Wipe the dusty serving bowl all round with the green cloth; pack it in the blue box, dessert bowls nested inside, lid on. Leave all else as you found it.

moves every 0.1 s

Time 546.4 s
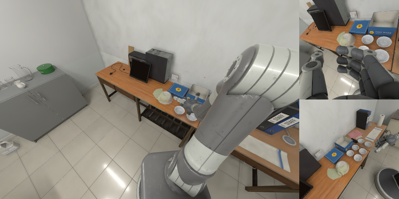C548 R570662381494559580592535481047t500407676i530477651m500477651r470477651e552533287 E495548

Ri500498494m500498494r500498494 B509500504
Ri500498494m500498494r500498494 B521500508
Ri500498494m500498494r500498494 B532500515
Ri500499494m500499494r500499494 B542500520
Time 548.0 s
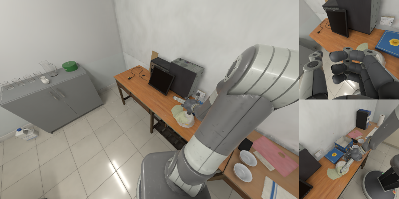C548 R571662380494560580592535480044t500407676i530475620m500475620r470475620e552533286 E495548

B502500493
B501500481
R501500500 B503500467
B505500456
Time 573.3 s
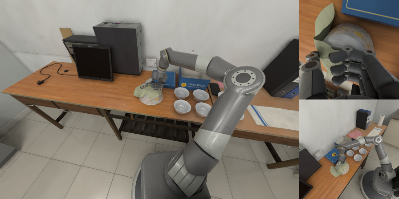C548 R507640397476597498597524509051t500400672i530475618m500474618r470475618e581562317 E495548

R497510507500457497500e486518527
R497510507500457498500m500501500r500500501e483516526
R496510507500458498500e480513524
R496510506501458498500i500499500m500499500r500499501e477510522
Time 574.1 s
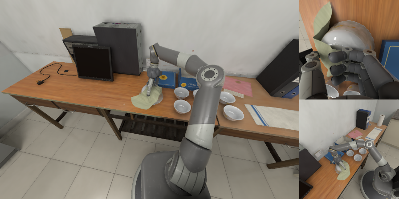C548 R501640400494597477519524595051t500400672i530474619m500473618r470473618e563570335 E495548

R493509504502457498500i500501500m500502501r500502501e477501509
R493510503502457499500i500502500m500503501r500503502e480500507
R493510503501457499500i500503499r500504502e482499504
R493509502502457499500i500504501m500502504r500505505e486498502
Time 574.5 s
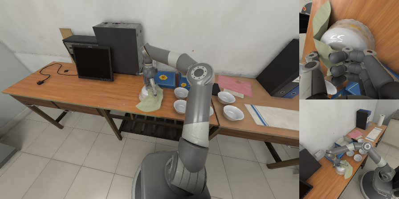C548 R499640400509597478459523588052t500399671i530475617m500475617r470475617e553569337 E495548

R492509500502457500500i500503502m500502506r500505507e491496500
R491509499501457500500i500502505m500502508r500504509e494495498
R491509498501457500500e497495497
R490510496501457500500e501495495
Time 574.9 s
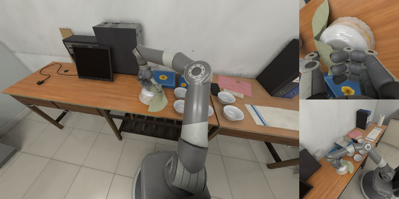C548 R496640399519597487419523554052t500399672i530477619m500474620r470476619e549566336 E495548

R491510495501457501500e505494494
R491510493500457501500e510494493
R492511491500457501500e514495493
R493510490500457501500i500497500m500501498r500497496e517495492
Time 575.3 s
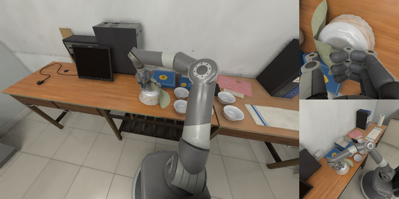C548 R493640397523597504404524487052t500399672i530476619m500474620r470477623e551562332 E495548

R495510488499458501500i500495500m500501497r500494492e520496491
R496510488499458501500i500495500e524497490
R497509487499457502500i500497502m500502501r500498497e528498489
R499508486499457502500i500501505m500502506r500501502e531500488
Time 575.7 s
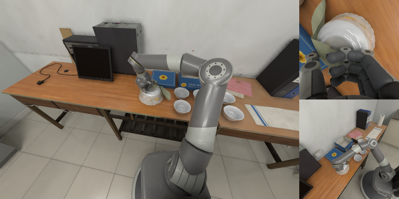C548 R492641393518597517431524432052t500398671i530470617m500474614r470472615e559559327 E495548

R501508486499458502500i500505506m500503510r500503504e533503488
R504508486498458502500e535507488
R507508486498458501500e536510489
R509509486498459501500e537513489
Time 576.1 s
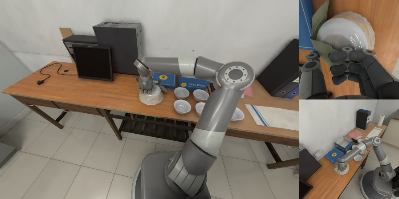C548 R494640388505597524486524404051t500400672i530473620m500474619r470475619e572559320 E495548

R509509488498465501500e533514492
R509509491498474501500
R506510494497484501500
hold
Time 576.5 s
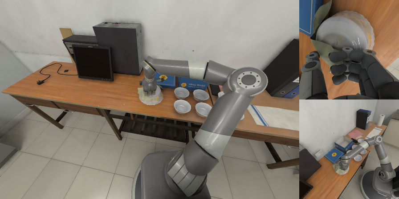C548 R496640385496597525518525405051t500399672i530474620m500474619r470475619e582563317 E495548

hold
hold
R497508503489500499500
R492505507482501497500
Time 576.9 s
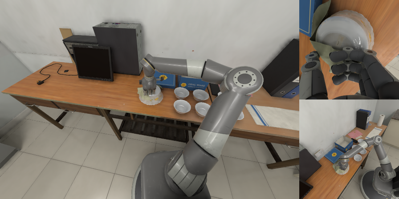C548 R494640386497598517518517403052t500399672i530474621m500475621r470475619e580563319 E495548

R488506511479509498500i500501497m500500498
R489506513479519499500i500501495m500499496
R492508516479530500500i500500494m500499494e468519532
R496508518480538502500m500499497e478524529
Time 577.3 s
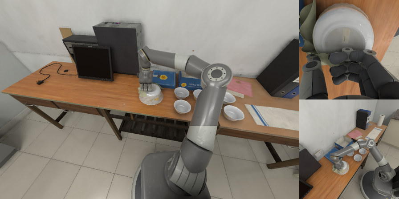C548 R490640392497599490485489402049t500402673i530475614m500474615r470475619e565567331 E495548

R503507517487542503500i500499502m500500502e495518516
R508507513494544501500i500499506m500501507e509510504
R511507509497544501500e518506497
R513507507498544501500e522504493
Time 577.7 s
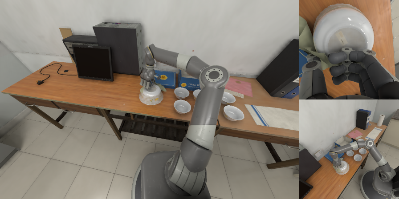C548 R493640399488599489430483430049t500402673i530474616m500474617r470475619e566571333 E495548

R514508504498544502500
R513508502498544502500
R512508499498544502500e522498485
R510508496499544503500e522497484
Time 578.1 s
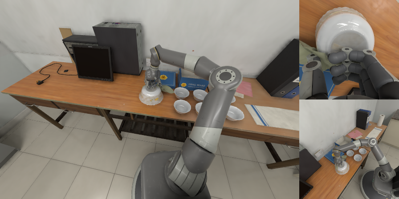C548 R499640401483599499402483487048t500402673i530473616m500474617r470475619e573568328 E495548

R509508493499544503500i500502504m500501503e519493482
R506508492499543503500i500503506m500502505e514490482
R503508492500543502500i500504508m500503506e509488482
R502508491500542502500i500505510m500504508
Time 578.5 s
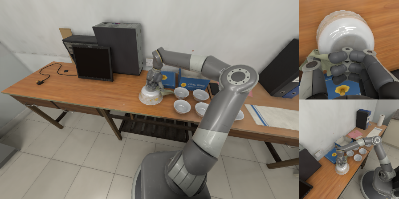C548 R502640399485598509414483548049t500402673i530474618m500474618r470475619e577562320 E495548

R499508491500541502500i500505510m500504508
R497509492501541502500i500504510m500503508
R495509493501542501500e489484488
R494510494501543501500e484485492
